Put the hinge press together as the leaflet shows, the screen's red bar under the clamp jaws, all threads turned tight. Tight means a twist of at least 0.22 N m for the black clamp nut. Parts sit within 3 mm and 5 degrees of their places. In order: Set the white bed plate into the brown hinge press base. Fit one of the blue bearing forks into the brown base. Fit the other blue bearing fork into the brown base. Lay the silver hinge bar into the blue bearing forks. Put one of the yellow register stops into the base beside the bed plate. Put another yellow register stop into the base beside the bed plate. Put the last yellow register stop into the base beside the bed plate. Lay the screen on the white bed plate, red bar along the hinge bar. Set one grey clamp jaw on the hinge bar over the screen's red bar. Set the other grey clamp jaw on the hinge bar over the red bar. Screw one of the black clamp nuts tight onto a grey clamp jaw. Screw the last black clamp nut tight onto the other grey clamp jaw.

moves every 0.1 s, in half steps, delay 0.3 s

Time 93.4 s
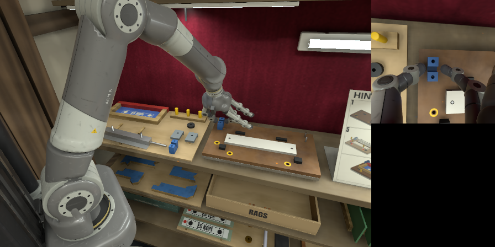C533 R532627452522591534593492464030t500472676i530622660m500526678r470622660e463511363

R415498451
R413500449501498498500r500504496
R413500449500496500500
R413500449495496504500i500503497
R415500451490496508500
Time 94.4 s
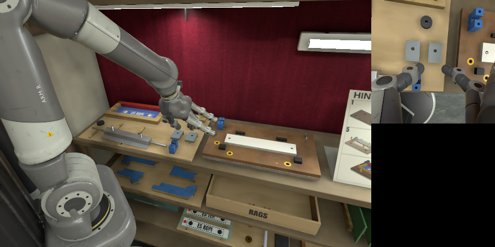C533 R491621429519592535595492469034t500470676i530620661m500527678r470622660e426502342

R495524497498500503500i500503497
Ri500506494
hold
hold
R500500500
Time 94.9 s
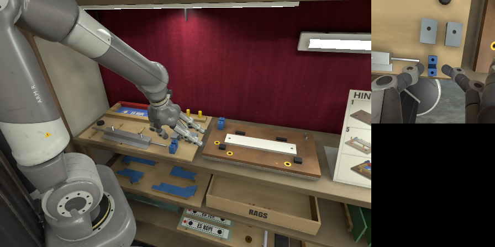C533 R482628423513595527596496471034t500470676i530617663m500527678r470622660e425502342

R500508500
R500520500500498500500
R502528501
R500530500
R500526500
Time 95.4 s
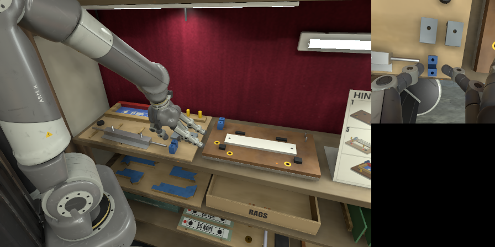C533 R481628423513595527596496471034t500470676i530619662m500527678r470622660e425502342

R500522500
R500516500
hold
hold
hold
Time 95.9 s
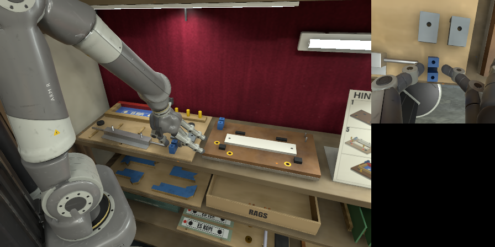C533 R482636423512595527596496472034t500470676i530619662m500527678r470622660e432502346

Rt500508500m500492500r500503497
Rt500512500m500489500
Rm500489500
Rt500502499m500497499r500503497
Rt500504498i500503498m500493497r500500499
Rt500505498i500498502m500490496r500496504
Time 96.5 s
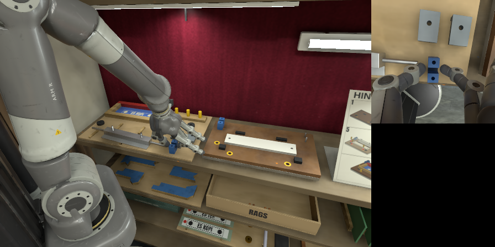C533 R482637423512595527596496472020t500477676i530619662m500520678r470621660e432502346

Rt500506498i500494505m500491497r500493505
Ri500491507r500493505
Rt500506498i500492506r500492506
Ri500494504m500492497r500492505
Rr500493505
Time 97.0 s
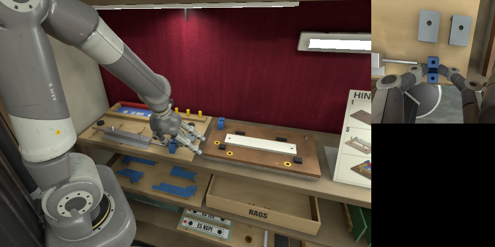C533 R482637423512595527596496472015t500479675i530618663m500517677r470616665e432502346

R500488500t500507498m500491497r500497502
R503470500i500497502r500497502
R513456499i500496503r500501499
R530452499501500498500
R554462499503502495500i500499500m500490497
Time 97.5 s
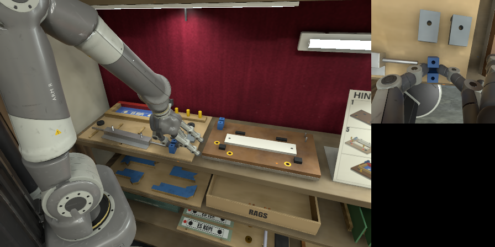C533 R482636423512595527596496472015t500479675i530608670m500517677r470607671e431502346

R578478500506502492500i500502498
R595490500509500491500
R602496500509500491500
R602498500507502490500
R600498499508502489500
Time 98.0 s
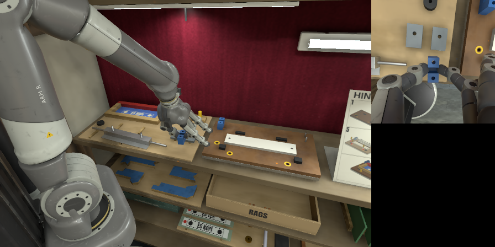C533 R493625423516594530595493471015t500480675i530603674m500518677r470603674e429502343

R602498500508502489500
R603496499508502489500
R602496500507502490500
R602496500505502489500
R602498500505502489500
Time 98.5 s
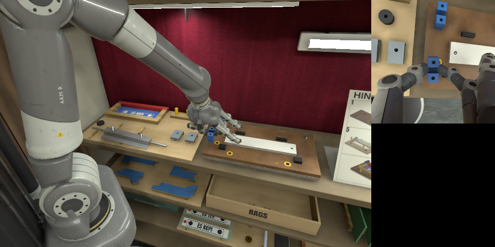C533 R522625423524590536594487469015t500480675i530602674m500517677r470603674e444503349

R601498502504502491500e564520503
R601496502503502492500
R602496500
R604496502499502502500
R603496503497504505500
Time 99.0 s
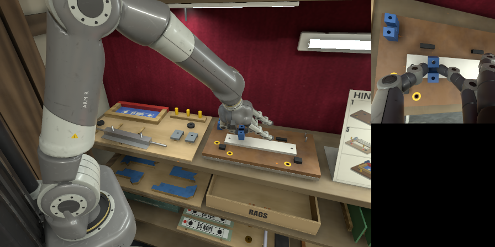C533 R553624424532586540592480467015t500480675i530602674m500517677r470603674e465509352

R603496503494502508500
R601496502492502511500
R595496503491502513500
R585496503492502511500
R579496502493502510500
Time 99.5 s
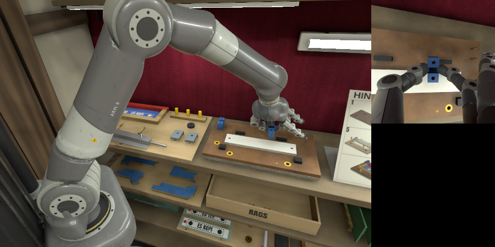C533 R579623424529588537593483467015t500480675i530602674m500517677r470603674e481518357

R570496500494500508500
R562496502494500508500
R555496502495502507500
R543504501497502505500
R528514502498500503500
